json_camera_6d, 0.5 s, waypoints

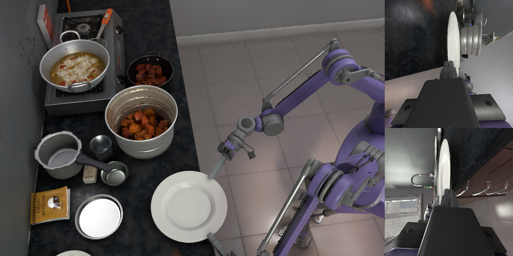R 70 179 1337, -57 78 -26, 14 40 90, 0. L 62 364 1201, -51 -51 69, -13 -75 -65, 0. Camera 1213, 1 -59 -81
{"right": {"position": [0.070, 0.179, 1.337], "rotation": [-0.807, -0.482, 0.343, 0.142, 0.405, 0.903], "gripper": 0.000}, "left": {"position": [0.062, 0.364, 1.201], "rotation": [-0.849, 0.425, -0.315, -0.132, -0.746, -0.653], "gripper": 0.000}}

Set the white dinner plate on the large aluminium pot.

{"right": {"position": [0.037, 0.126, 1.314], "rotation": [-0.807, -0.492, 0.325, 0.119, 0.403, 0.907], "gripper": 0.000}, "left": {"position": [0.028, 0.311, 1.178], "rotation": [-0.849, 0.407, -0.336, -0.102, -0.752, -0.651], "gripper": 0.000}}
